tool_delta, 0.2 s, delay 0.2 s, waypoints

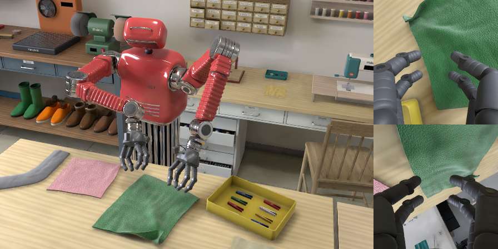R -195 965 1362, 5 75 -66, 80 -42 -42, 43, tips 18 -30 147, 18 29 147, -18 29 146, -18 -29 147. L -15 966 1244, -36 77 -52, -60 24 77, 44, tips 18 30 147, 18 -30 147, -18 -30 146, -18 30 147. Camera 1074, 1 49 87, 100 -2 0

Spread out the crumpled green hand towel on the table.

R535499503507500468501t500500500i500500500m500499500r500501500 L466519494499499477499t500500500i500500500m500500500r500500500
